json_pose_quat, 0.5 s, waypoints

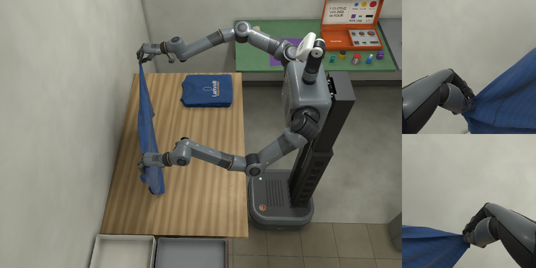R 877 -243 537, 63 2 -78, 78 2 63, 0, tips 15 40 124, 24 50 125, 6 52 125, -13 47 121. L 806 327 405, 54 1 -84, -84 -2 -54, 0, tips 16 -38 125, 24 -54 125, 6 -52 127, -13 -48 121. Base. Camera 443 1104 1758, 6 -58 -81, -100 -4 -5
{"right": {"position": [0.877, -0.243, 0.537], "rotation": [0.231, 0.658, 0.675, 0.242], "gripper": 0.000, "thumb": [0.015, 0.040, 0.124], "index": [0.024, 0.050, 0.125], "middle": [0.006, 0.052, 0.125], "ring": [-0.013, 0.047, 0.121]}, "left": {"position": [0.806, 0.327, 0.405], "rotation": [0.198, -0.688, 0.670, -0.197], "gripper": 0.000, "thumb": [0.016, -0.038, 0.125], "index": [0.024, -0.054, 0.125], "middle": [0.006, -0.052, 0.127], "ring": [-0.013, -0.048, 0.121]}, "base": [0.000, 0.000, 0.000]}

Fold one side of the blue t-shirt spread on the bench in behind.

{"right": {"position": [0.881, -0.244, 0.519], "rotation": [0.228, 0.660, 0.676, 0.236], "thumb": [0.021, 0.071, 0.110], "index": [0.022, 0.032, 0.116], "middle": [0.006, 0.042, 0.120], "ring": [-0.012, 0.047, 0.121]}, "left": {"position": [0.801, 0.328, 0.394], "thumb": [0.021, -0.070, 0.110], "index": [0.023, -0.035, 0.117], "middle": [0.006, -0.039, 0.120]}}
